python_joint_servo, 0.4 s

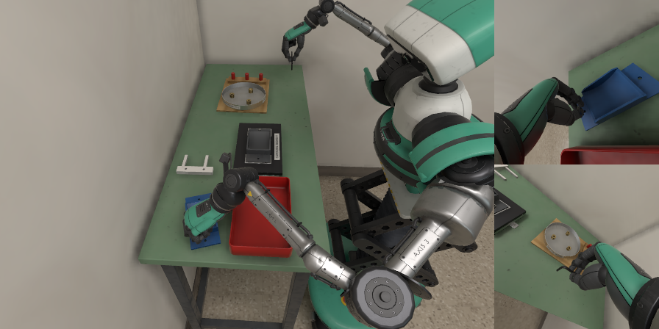R joints 129 119 -92 117 89 -80 -2, 354 -515 175, 1 0 -100, 100 0 1, 0, tips 15 39 124, 24 54 125, 6 53 125, -10 43 56, -22 41 51. L joints 71 48 -60 101 40 -83 62, 601 227 41, 0 1 -100, -96 -29 0, 1, tips 15 -38 124, 23 -53 125, 6 -55 125, -9 -41 62, -21 -39 57. Torso joints 210. Base. Camera 448 622 695, 6 -70 -71, -100 -7 -2
right.servo_j([2.256, 2.073, -1.612, 2.046, 1.557, -1.400, -0.031])
right.gripper.move(0.000)
right.move_thumb(0.015, 0.039, 0.124)
right.move_index(0.024, 0.054, 0.125)
right.move_middle(0.006, 0.053, 0.125)
right.move_ring(-0.010, 0.043, 0.056)
right.move_little(-0.022, 0.041, 0.051)
left.servo_j([1.234, 0.846, -1.052, 1.759, 0.697, -1.447, 1.078])
left.gripper.move(0.001)
left.move_thumb(0.015, -0.038, 0.124)
left.move_index(0.023, -0.053, 0.125)
left.move_middle(0.006, -0.055, 0.125)
left.move_ring(-0.009, -0.041, 0.062)
left.move_little(-0.021, -0.039, 0.057)
torso.move(0.210)
base.move(0.000, 0.000, 0.000)

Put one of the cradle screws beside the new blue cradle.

right.move_thumb(0.016, 0.055, 0.118)
right.move_index(0.022, 0.047, 0.123)
right.move_middle(0.006, 0.045, 0.121)
left.servo_j([1.209, 0.848, -1.060, 1.758, 0.678, -1.423, 1.089])
left.gripper.move(0.000)
left.move_thumb(0.015, -0.041, 0.124)
left.move_index(0.024, -0.052, 0.125)
left.move_middle(0.006, -0.053, 0.125)
left.move_ring(-0.010, -0.041, 0.062)
left.move_little(-0.021, -0.040, 0.057)
